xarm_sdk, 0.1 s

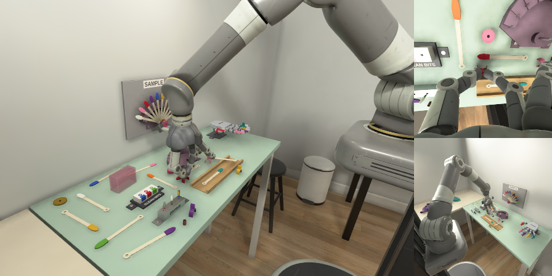R 538 337 41, 2 -11 -99, 14 -98 11, 0, tips 0 -13 175, 30 120 161, 0 10 177, -30 119 162. Camera 63 788 423, 61 -70 -37, -74 -67 6
arm.set_servo_cartesian([538.3, 336.5, 41.3, 173.4, 0.1, 8.3])
arm.set_gripper_position(2)
arm.move_thumb(0.0, -13.3, 175.1)
arm.move_index(30.3, 120.1, 161.1)
arm.move_middle(0.0, 10.3, 177.0)
arm.move_ring(-30.3, 119.0, 162.0)

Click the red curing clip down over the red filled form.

arm.set_servo_cartesian([538.4, 336.8, 47.2, 173.4, 0.1, 8.3])
arm.set_gripper_position(0)
arm.move_thumb(0.0, 10.6, 162.7)
arm.move_index(30.3, 112.1, 167.1)
arm.move_middle(0.0, -24.6, 155.9)
arm.move_ring(-30.3, 112.0, 167.0)
